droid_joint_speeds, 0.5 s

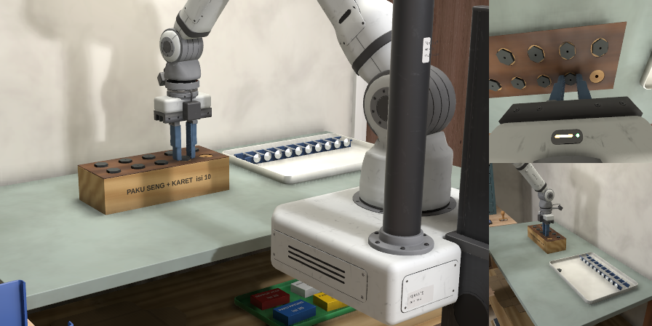R joints -10 36 103 0 41 11, 589 93 87, 0 0 -100, -1 -100 0, 22. Torso joints 574. Base. Camera -813 948 506, 78 -56 -26, -58 -81 0

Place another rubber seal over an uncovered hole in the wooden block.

[0.00, 0.01, -0.01, 0.00, 0.00, 0.00, 0.70, 0.000, 0.000, 0.000, 0.000]
